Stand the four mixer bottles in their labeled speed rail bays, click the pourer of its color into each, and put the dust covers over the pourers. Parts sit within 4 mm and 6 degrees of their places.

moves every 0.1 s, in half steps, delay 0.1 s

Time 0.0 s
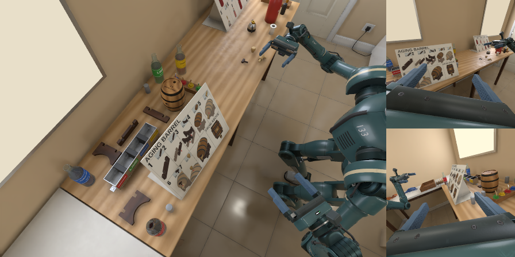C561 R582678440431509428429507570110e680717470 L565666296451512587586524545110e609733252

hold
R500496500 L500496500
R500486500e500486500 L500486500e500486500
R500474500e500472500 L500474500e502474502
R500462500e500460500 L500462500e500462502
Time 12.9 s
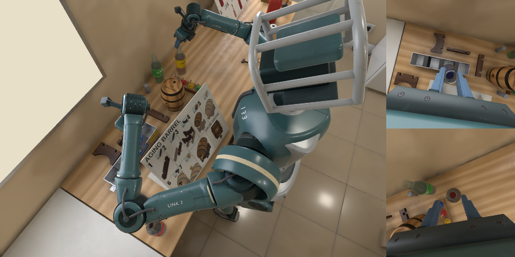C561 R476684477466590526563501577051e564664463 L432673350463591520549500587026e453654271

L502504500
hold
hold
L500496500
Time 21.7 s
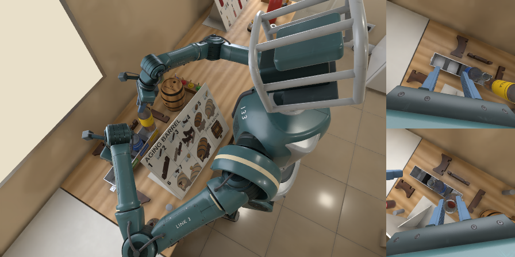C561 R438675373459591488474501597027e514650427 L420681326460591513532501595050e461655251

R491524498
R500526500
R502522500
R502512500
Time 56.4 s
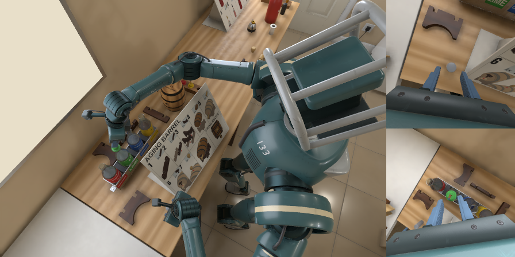C561 R421672338463592490474500597034e491641394 L471719283466593515540500592048e510659204

R565496588500518502500
R568508592500516500500
R568514590500514498500
R568516590500514498500
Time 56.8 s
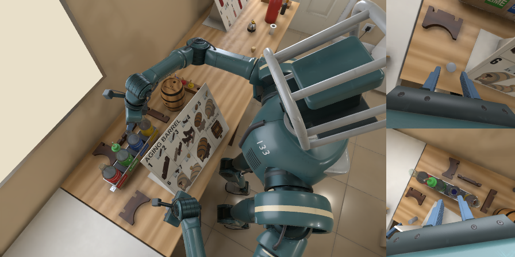C561 R434671355461592495486500599034e498642413 L471719283466593515540500592048e510659204

R568518590500514500500
R568520590500514500500
R568522590502516500500
R568520590502516500500
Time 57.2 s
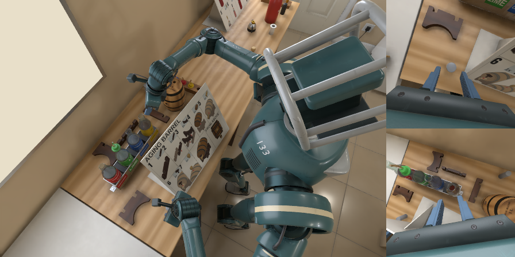C561 R448675374459591499496500600034e511645432 L471719283466593515540500592048e510659204

R569522588500516500500
R569522588500516500500
R569522588500514498500
R566522590500514500500
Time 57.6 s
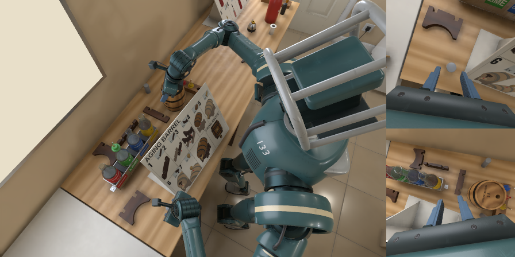C561 R463679392459591504508500600034e529647446 L471719283466593515540500592048e510659204

R564524590500516500500
R564526590500516500500
R561528589500514500500
R558532591500514500500
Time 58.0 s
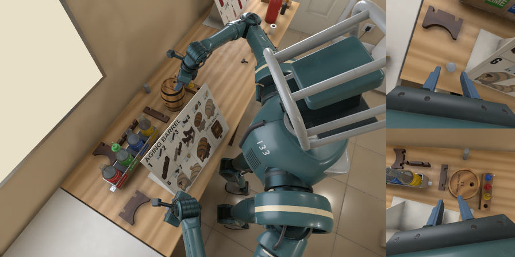C561 R476684411459591508519500598034e552645455 L471719283466593515540500592048e510659204

R554538590500514500500
R550544590500514500500
R545552587500512500500
R538558580502512502500
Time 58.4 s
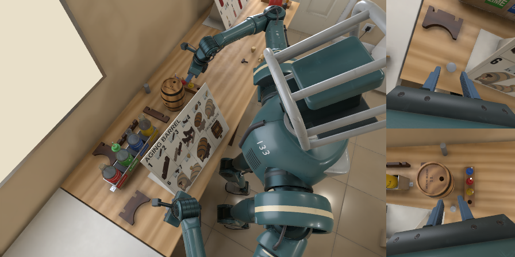C561 R487693430459591512528500596034e576640456 L471719283466593515540500592048e510659204

R528568573502510502500
R520572559500506500500
R510562542
R505544525
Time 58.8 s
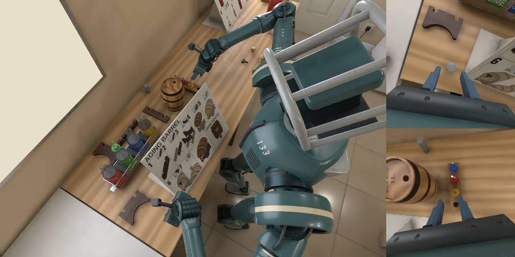C561 R493707444459590514534500594034e585635454 L471719283466593515540500592048e510659204

R501524510
R501514504
R500506500
R500504500
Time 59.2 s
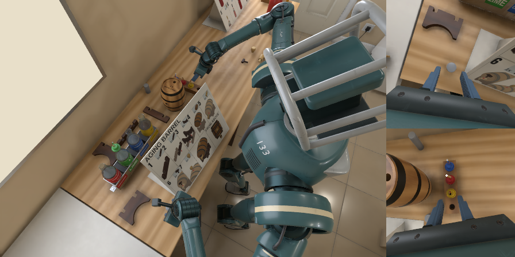C561 R493712446459590515534500594034e584635454 L471719283466593515540500592048e510659204

hold
R500502500
hold
hold
R494516501
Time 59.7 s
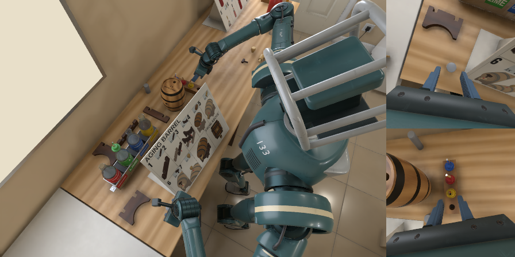C561 R493712446459590515534500594034e584636454 L471719283466593515540500592048e510659204

R485534504500502500500
R479548507
R477552507
R481548507
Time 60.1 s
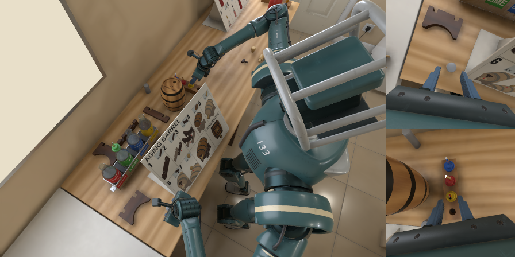C561 R490720447460590515535500594034e580638455 L471719283466593515540500592048e510659204

R483538506498500502500
R487528504
R492520503500500500500
R496512501
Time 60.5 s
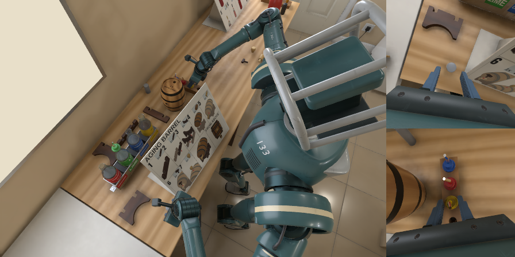C561 R487727449459590514535501594034e574642456 L471719283466593515540500592048e510659204

hold
hold
R500500500500500500466
hold
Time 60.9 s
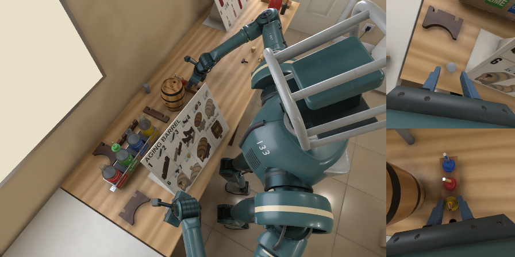C561 R486728449459590514534500594033e573643456 L471719283466593515540500592048e510659204

hold
hold
R500496500
R500482500
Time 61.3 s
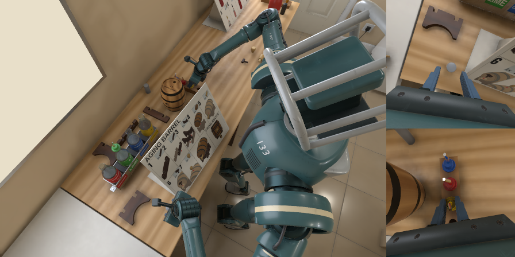C561 R486728449459590514534500594022e573643456 L471719283466593515540500592048e510659204

R500464500
R503448496500498500500
R505436491500496500500
R513422480500492500500
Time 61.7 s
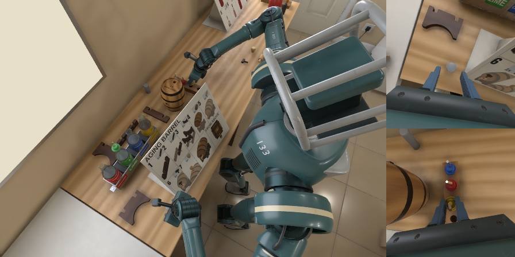C561 R487720448459590514534500594022e576641456 L471719283466593515540500592048e510659204

R519410466500490500500e541480494
R518404454500488500500e539490493
R510402445500488500500e523498495
R497410437500488498500e496502501
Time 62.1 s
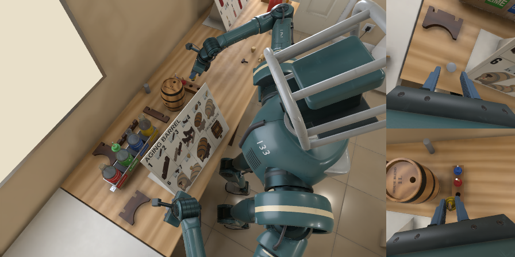C561 R490701440458590511527501596022e584637454 L471719283466593515540500592048e510659204

R485416431500488498500
R468428425500488498500
R453438419500488500500
R439456415500488500500
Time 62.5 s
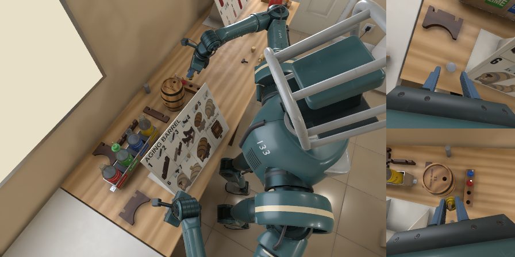C561 R486684425458590508518500598022e578639455 L471719283466593515540500592048e510659204

R431468416500488500500
R427478417500488500500
R425484417500490502500
R423488415500490502500
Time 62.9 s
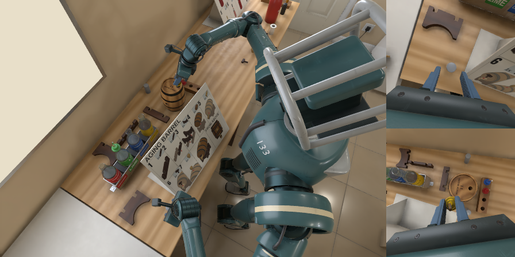C561 R472678408458591504510500600022e553644455 L471719283466593515540500592048e510659204

R425492415500490500500e385506454
R427492413500490500500e398500452
R429490414500492502500
R433490414500494502500
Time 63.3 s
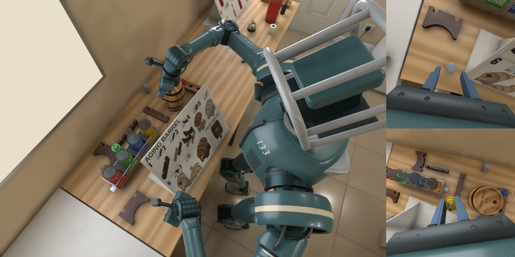C561 R456676390458591501503500600022e529646446 L471719283466593515540500592048e510659204

R440492419500494502500
R455492433
R470494455
R483500477
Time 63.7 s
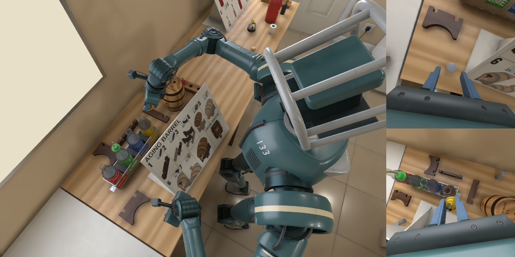C561 R445674374457590500500500600022e512646433 L471719283466593515540500592048e510659204

R495504493
R500506500
R502506502
hold
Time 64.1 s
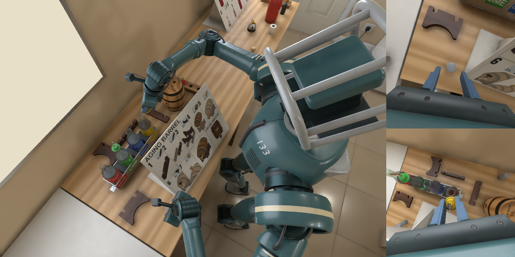C561 R443675372457590500500500600022e510646430 L471719283466593515540500592048e510659204

R500502500
hold
hold
R482504500
R466508499
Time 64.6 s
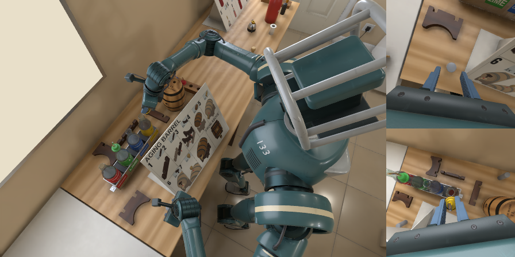C561 R443675372457590500500500600022e510646431 L471719283466593515540500592048e510659204

R460514499
R468516500
R482518502
R492518501
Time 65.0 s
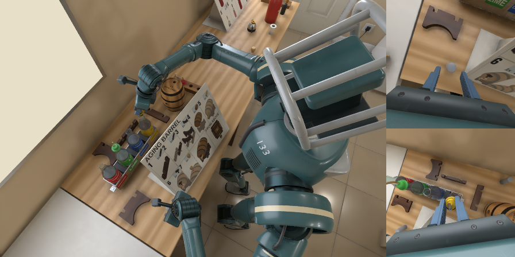C561 R436678372457590500500500600022e507647427 L471719283466593515540500592048e510659204

R498520500
R500518500
R502512500
hold
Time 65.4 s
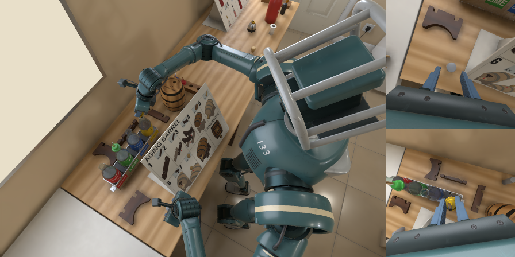C561 R435682372457590500500500600022e508649427 L471719283466593515540500592048e510659204

hold
hold
R500510498
R500518498
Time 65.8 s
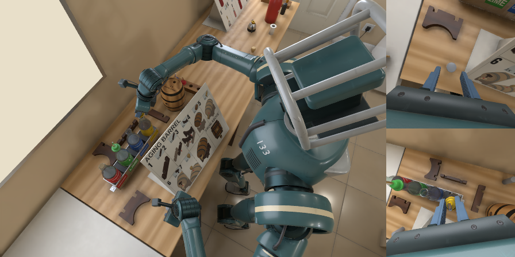C561 R435682372457590500500500600022e508649427 L471719283466593515540500592048e510659204

R500524500
R500524500
R500524500
R500532500
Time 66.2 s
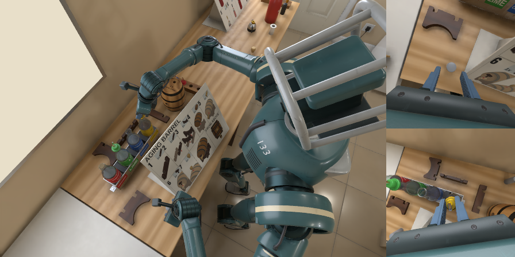C561 R435685372456590500500500600022e508651428 L471719283466593515540500592048e510659204

hold
hold
R500520500
R500508502
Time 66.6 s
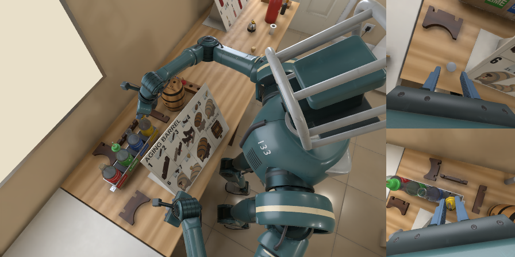C561 R435686372455589500500500600022e508651428 L472719283466593515540500592048e510659204

R500496502
R500486502
R498484500
hold
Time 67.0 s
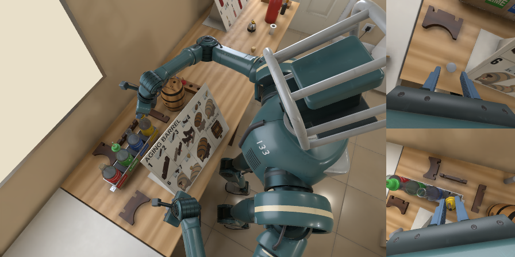C561 R435685373457590500500500600022e508651428 L471719283466593515540500592048e510659204

R500492500
hold
R502496500
R502504500
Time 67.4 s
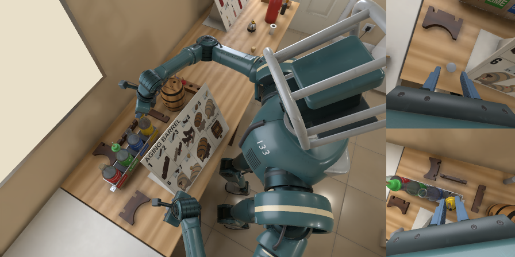C561 R435684373457590500500500600022e508650427 L471719283466593515540500592048e510659204

R500510500500500500517
R500508500
hold
hold
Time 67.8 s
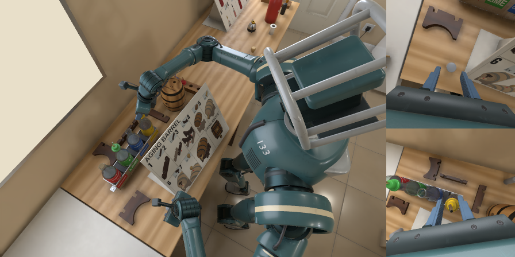C561 R435685373457590500500500600038e508651428 L471719283466593515540500592048e510659204

R502500500
R510484501
R518464500
R526440500
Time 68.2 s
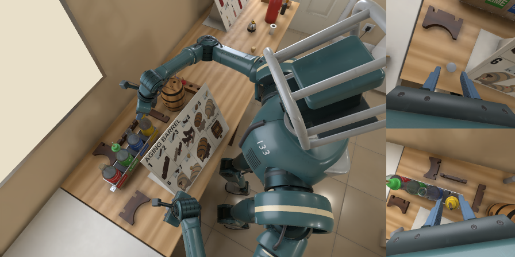C561 R436683373457590500500500600039e508650428 L471719283466593515540500592048e510659204

R535430507500500500495
R548446535500504502500
R556476566500506502500
R561496589500506502500e577494569
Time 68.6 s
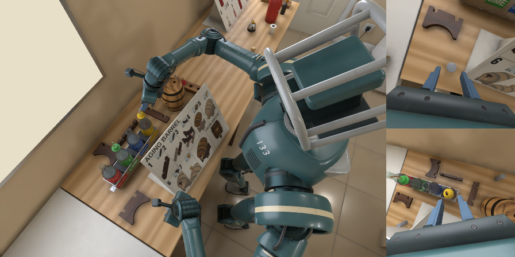C561 R445671377456590501501500600034e511646432 L471719283466593515540500592048e510659204

R560508593500504502500
R560514591502504502500
R563516589502504502500
R562520589500506502500
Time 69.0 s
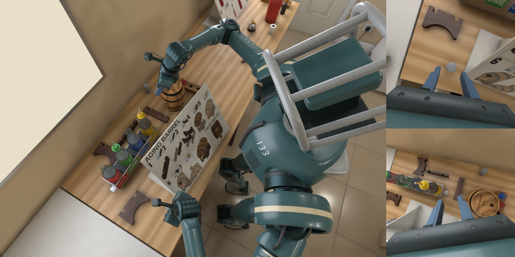C561 R457673396454589502505500600034e530646446 L471719283466593515540500592048e510659204

R561522589500506502500
R561526589500504502500
R561530589502504502500
R556536590502506502500
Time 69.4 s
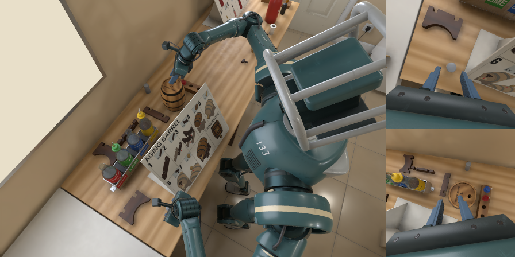C561 R470678415452588504508500600034e554645455 L471719283466593515540500592048e510659203

R553544588500508502500
R545552585499506504500
R537560584499506504500
R527566580499506504500
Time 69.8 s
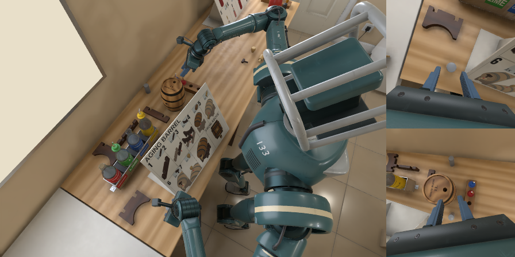C561 R481688434450586506513500599034e577640455 L471719283466593515540500592048e510659204

R520572575502506502500
R511580564502506502500
R505578551
R503564535
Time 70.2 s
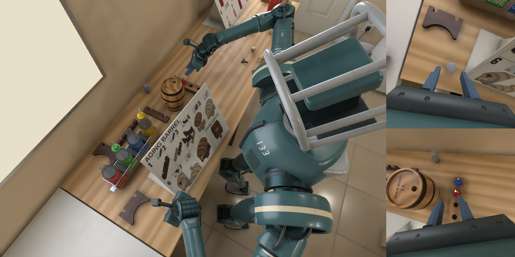C561 R484703448449585509517500599034e584636454 L471719283466593515540500592048e510659204

R501546520
R499526508
R500514502
R500506500
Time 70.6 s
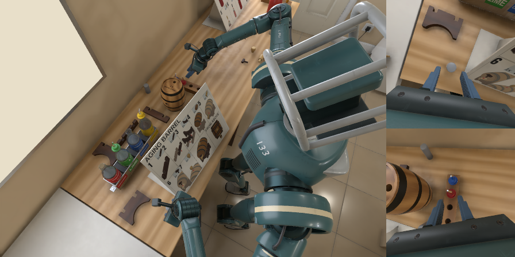C561 R484712452449585509517500599034e582637454 L471719283466593515540500592048e510659204

R500504500
hold
R500502500
hold
hold
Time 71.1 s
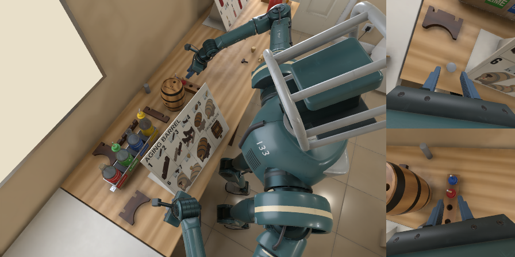C561 R485713453449585509517500599034e582637455 L471719283466593515540500592048e510659204

R492514501
R482532502
R473546502498502502500
R471550504
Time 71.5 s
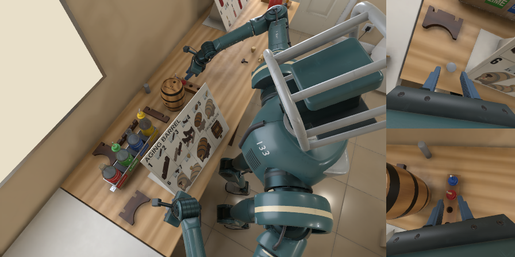C561 R482717453449585509517500599034e579639455 L471719283466593515540500592048e510659204

R475544505
R479536503
R484526502
R488520500
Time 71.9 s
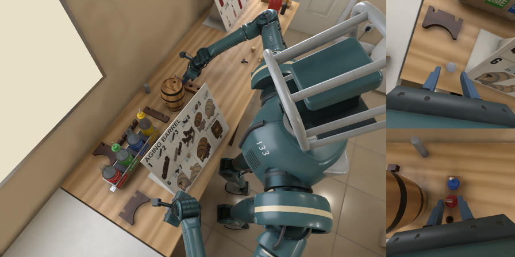C561 R477726454448585509518501598034e572644456 L471719283466593515540500592048e510659204

R494512501
hold
hold
R500500500500500500466
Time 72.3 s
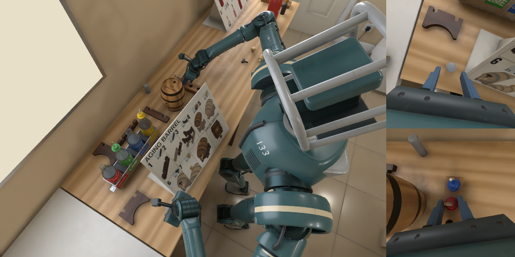C561 R476728454448585509518501598034e570646456 L471719283466593515540500592048e510659204

hold
hold
hold
R500496500
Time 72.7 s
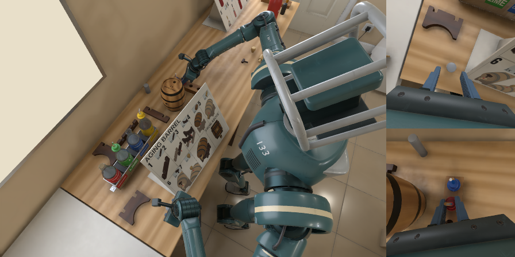C561 R476728454448585509518500598021e570646456 L471719283466593515540500592048e510659204

R500482500
R498462500
R498446498
R501438496500498500500
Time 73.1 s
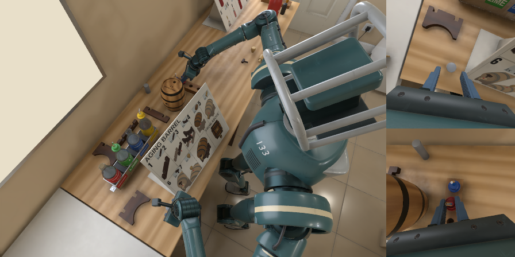C561 R476723454448585509518500598021e571644456 L471719283466593515540500592048e510659204

R503420492500496500500
R504402486500494500500
R506396473500492498500
R507396461500492498500
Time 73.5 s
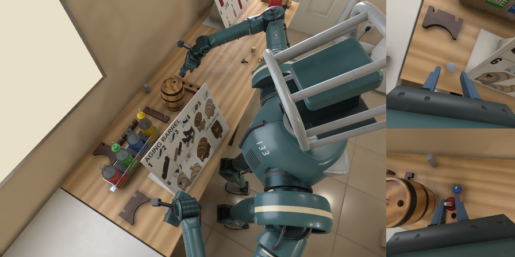C561 R476705451448585507515501599021e577640456 L471719283466593515540500592048e510659204

R507404448500490500500
R504410438500490500500
R498420423500488500500
R494432412500488500500
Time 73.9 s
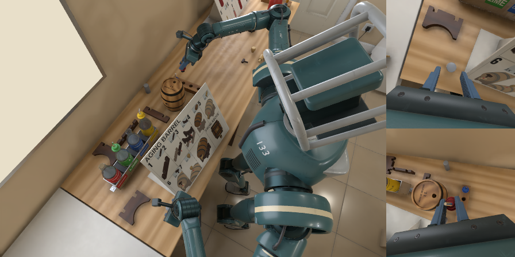C561 R478685440448585504508500600021e580638455 L471719283466593515540500592048e510659204

R487446405500488500500
R480456398500488500500e429516504
R472468397500488500500e411512502 Le500494500
R466474394500488500500e398508496
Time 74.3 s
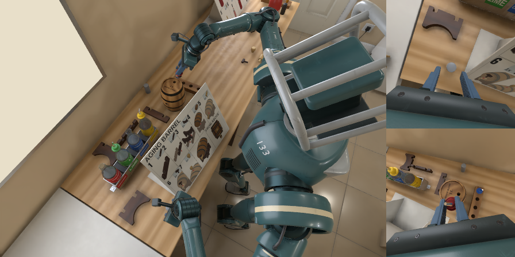C561 R475674419448585499499500600021e570641456 L471719283466593515540500592048e510659204

R460482396500490500500e387512485
R458488395500490500500
R454490397498490500500
R451490398498490502500
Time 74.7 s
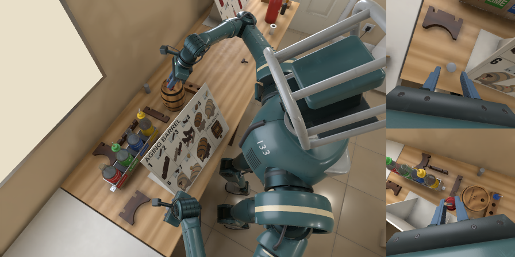C561 R466670397448585496491500600021e547643453 L471719283466593515540500592048e509658204

R449492398500490502500
R451492398500490500500e399494442
R449490398500490500500
R449490400500490500500
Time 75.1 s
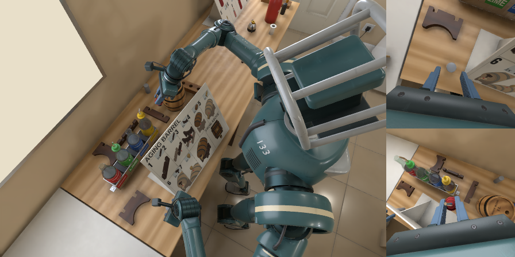C561 R456668376449586492484500599021e524644443 L471719283466593515540500592048e510658204

R449490400500490502500
R449488402500490502500
R447488402498490502500
R445490402498490500500
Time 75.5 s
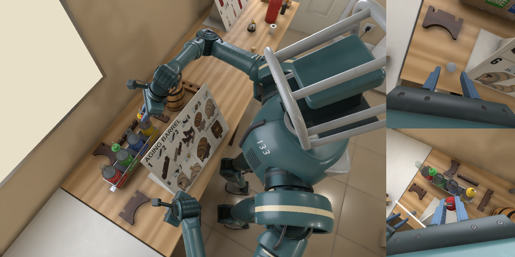C561 R445666355449585489477500597021e507643427 L471719283466593515540500592048e509658204

R443494403500490500500
R439496403500490502500
R434502406500490502500
R429512416500490502500
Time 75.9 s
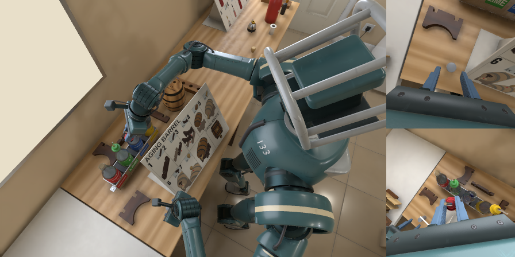C561 R433665334451586485471500596021e496641408 L471719283466593515540500592048e509658204

R425526431498492502500
R426536450498494502500
R440536470
R456528486
